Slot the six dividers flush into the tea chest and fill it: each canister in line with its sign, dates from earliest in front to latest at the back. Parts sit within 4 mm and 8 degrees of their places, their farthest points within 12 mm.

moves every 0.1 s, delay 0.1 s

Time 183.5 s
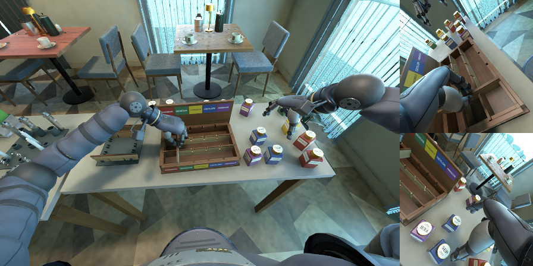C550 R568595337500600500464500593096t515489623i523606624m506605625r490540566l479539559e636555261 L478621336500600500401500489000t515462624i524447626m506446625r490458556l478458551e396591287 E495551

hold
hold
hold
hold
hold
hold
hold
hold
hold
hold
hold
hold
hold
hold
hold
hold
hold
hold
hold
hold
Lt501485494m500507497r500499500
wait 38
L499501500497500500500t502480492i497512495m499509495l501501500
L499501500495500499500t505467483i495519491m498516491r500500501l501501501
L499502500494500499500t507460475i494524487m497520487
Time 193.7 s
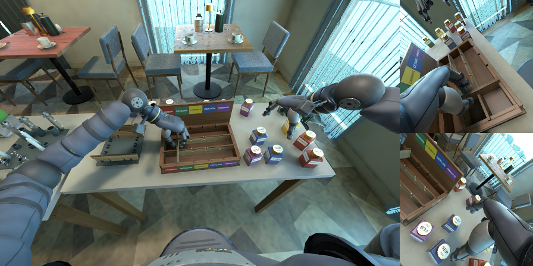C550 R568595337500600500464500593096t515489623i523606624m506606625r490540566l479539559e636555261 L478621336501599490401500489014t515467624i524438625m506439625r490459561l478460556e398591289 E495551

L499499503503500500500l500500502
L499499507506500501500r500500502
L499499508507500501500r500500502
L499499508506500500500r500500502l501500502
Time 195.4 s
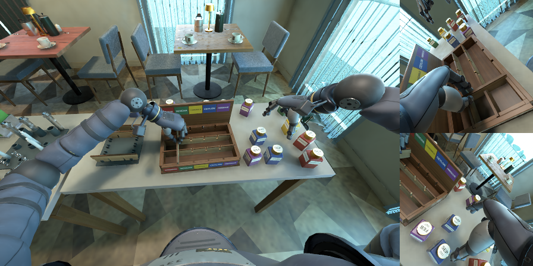C550 R568595337500600500464500593096t515489623i523606624m506606625r490540566l479539559e636555261 L478621340500600500401500489002t515462624i524446626m506445626r490460566l479460559e397591289 E495551

Lt506460475r500500497
Lt506460475r500500497l501499498
Lm497522486l501499498
Li494523488r500500497l501499498
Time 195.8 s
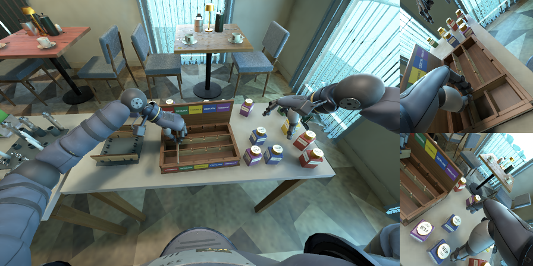C550 R568595337500600500464500593096t515489623i523606624m506606625r490540566l479539559e636555261 L478621340500600500401500489000t515460623i524446625m506446625r490460562l479460556e397591289 E495551

Lr500500497l500500498
hold
Lr500499498l500500498
L500501500497500500500
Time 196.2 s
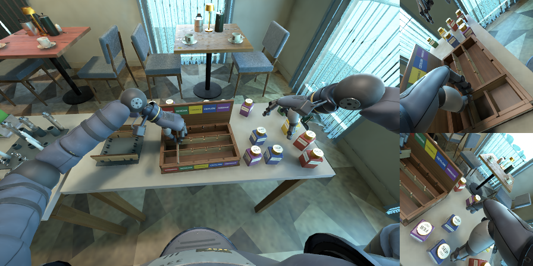C550 R568595337500600500464500593096t515489623i523606624m506606625r490540566l479539559e636555261 L478621340500600500401500489000t515460623i524446625m507446625r491460558l479460553e397591289 E495551

L500502500494500500500
L499503501493500499500r499499499l500499499
L499504501493500499500
L500504500494500500500
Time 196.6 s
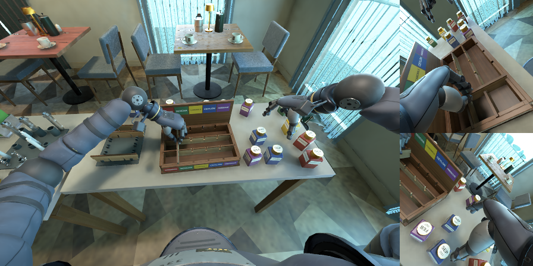C550 R568595337500600500464500593096t515489623i523606624m506605625r490540566l479539559e636555261 L478621341502600492401501489000t515460623i524447625m507447625r490459557l479459552e399591290 E495551

L500505500495501500500m498521487r500499499
L500505500
hold
L500505499499500501500
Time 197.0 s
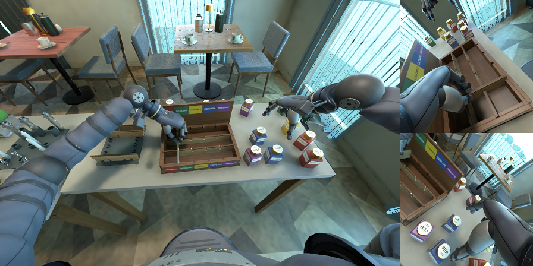C550 R568595337500600500464500593096t515489623i523606624m506605625r490540566l479539559e636555261 L478621341502599487401501490000t515460623i524447625m506447625r490458556l478458551e400591292 E495551

hold
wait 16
Li494524487m499520488r500499500
hold
hold
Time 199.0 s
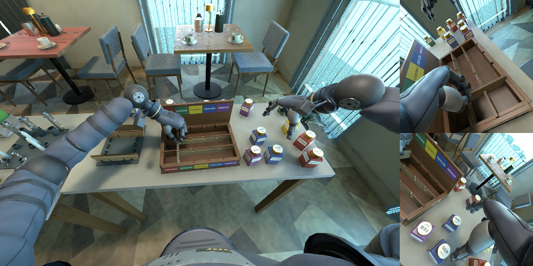C550 R568595337500600500464500593096t515489623i523606624m506606625r490540566l479539559e636555261 L478622341502599487401500490000t515460623i524447625m506447625r490458556l478458551e400591292 E495551

hold
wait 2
L499505500496500500500
L499505500494500500500
L499505500493500500500
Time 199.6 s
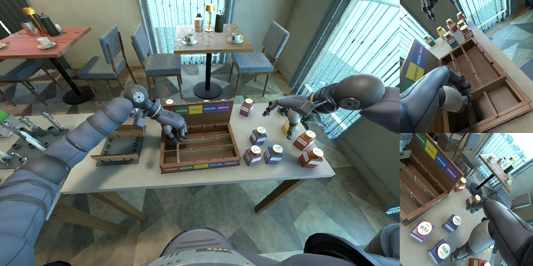C550 R568595337500600500464500593096t515489623i523606624m506606625r490540566l479539559e636555261 L478622341502599485401500490000t515460623i523447625m506447625r490457556l478458551e401591292 E495551

L498506500494500500500
L499506499
L500506499498500500500
L500507499
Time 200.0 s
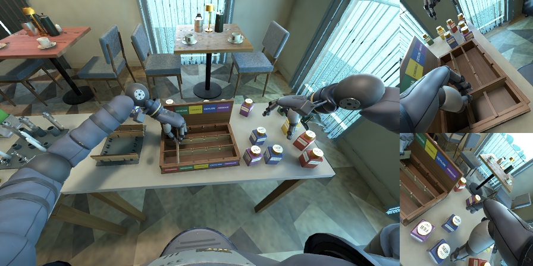C550 R568595337500600500464500593096t515489623i523606624m506606625r490540566l479539559e636555261 L478622341502598479401500490000t515460623i523447625m506447624r490457556l478458551e402591293 E495551

hold
L499507499m499519490
hold
hold
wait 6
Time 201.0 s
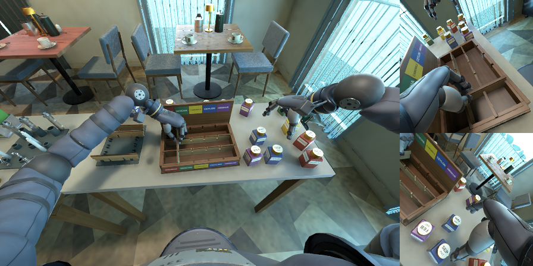C550 R568595337500600500464500593096t515489623i523606624m506606625r490540566l479539559e636555261 L478622341503598479401501490000t515460623i523446625m506447624r490457556l478458551e402591293 E495551

hold
hold
hold
hold
hold
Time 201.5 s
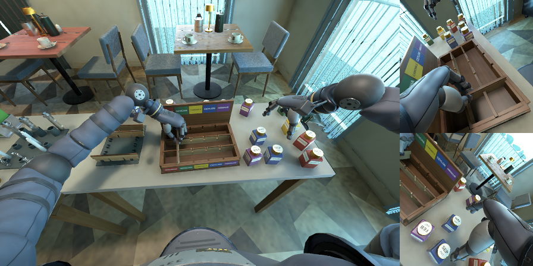C550 R568595337500600500464500593096t515489623i523606624m506605625r490540566l479539559e636555261 L478622341503598479401501490000t515460623i523446625m506447625r490457556l478458551e402591293 E495551

hold
hold
hold
hold
hold
hold
hold
hold
hold
hold
Li494525486
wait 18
Lm499518491
hold
L500504499
L500501499
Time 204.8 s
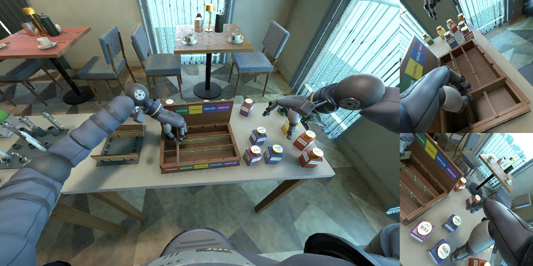C550 R568595337500600500464500593096t515489623i523606624m506605625r490540566l479539559e636555261 L478622341503598479401501490000t515460623i524447625m506446625r490457556l478458551e402591293 E495551

L500500499498500500500
L500499499497500500500
L500499499497500500500
L500499498497500500500
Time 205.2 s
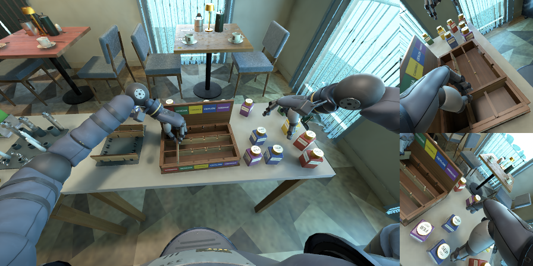C550 R568595337500600500464500593096t515489623i523606624m506606625r490540566l479539559e636555260 L478622341503597476401500489000t515460623i524447625m506446625r490457556l478458551e403590293 E495551

L500499498
hold
hold
hold
hold
hold
hold
hold
Li493526486m499519490
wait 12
Li493526484m498518490
hold
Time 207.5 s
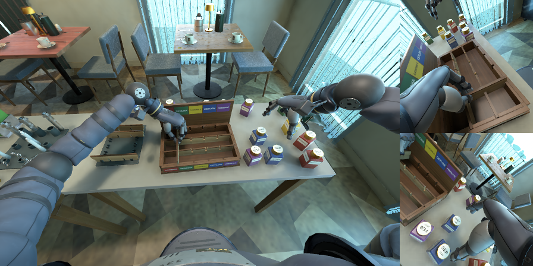C550 R568595337500600500464500593096t515489623i523606624m506606625r490540566l479539559e636555260 L478622341503597475401500489000t515460623i524447626m506447625r490457556l478458551e403590293 E495551

hold
L500500498500501500500
L500501498
L500502498500500500500
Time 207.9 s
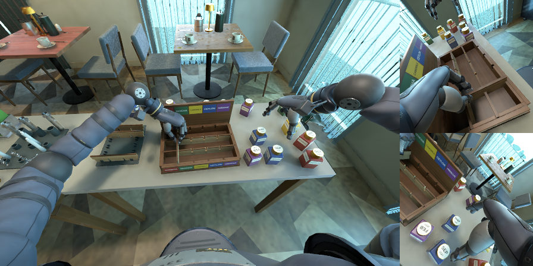C550 R568595337500600500464500593096t515489623i523606624m506606625r490540566l479539559e636555260 L478622341503597476401500490000t515460623i524447625m508447625r490457556l478458551e403590293 E495551

L500503498500500500500
hold
L499505499
hold
hold
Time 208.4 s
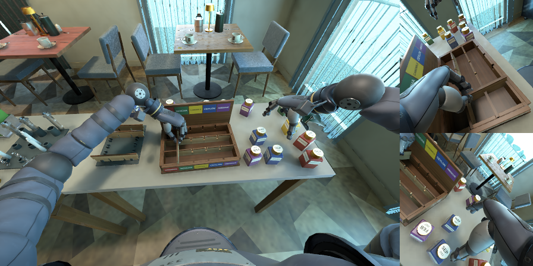C550 R568595337500600500464500593096t515489623i523606624m506606625r490540566l479539559e636555261 L478622341503597477401501489000t515460623i524447625m508447625r490457556l478458551e403591293 E495551

hold
hold
hold
hold
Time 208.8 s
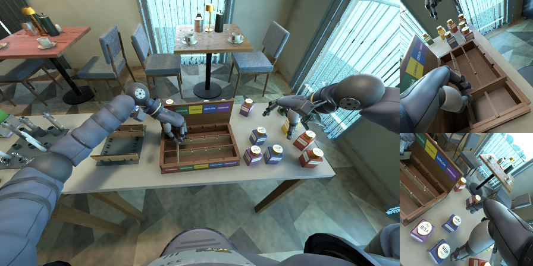C550 R568595337500600500464500593096t515489623i523606624m506606625r490540566l479539559e636555261 L478622341503597477401501489000t515460623i524447625m508447625r490457556l478458551e403591294 E495551

hold
L500504498
hold
hold
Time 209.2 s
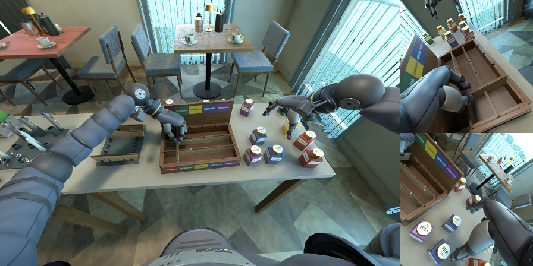C550 R568595337500600500464500593096t515489623i523606624m506606625r490540566l479539559e636555260 L478622341503597476401500489000t515461623i524447625m508447625r490457556l478458551e403591293 E495551

hold
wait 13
Lt508460475i494525486m497518490
L500501498500500501500
L500499498501500501500
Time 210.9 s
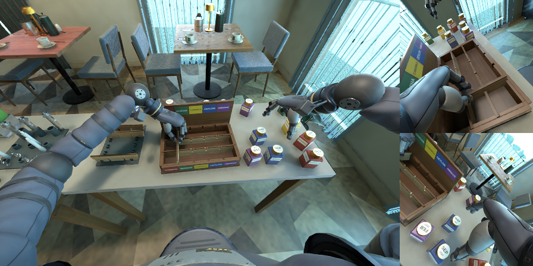C550 R568595337500600500464500593096t515489623i523606624m506605625r490540566l479539559e636555260 L478622341503597477401500489000t515460623i523447625m506447625r490457556l478458551e403591293 E495551

L500499499502500500500
L500499499502500500500
L500500499502500500500
L500501499
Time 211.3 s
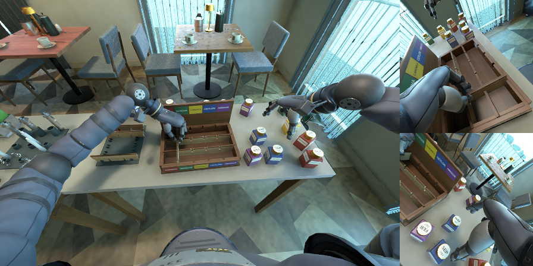C550 R568595337500600500464500593096t515489623i523606624m506606625r490540566l479539559e636555261 L478622341502598480401500489000t515460623i523447625m506447625r490457556l478458551e402591293 E495551

L500503499
L500504499
hold
L500503499500501501500
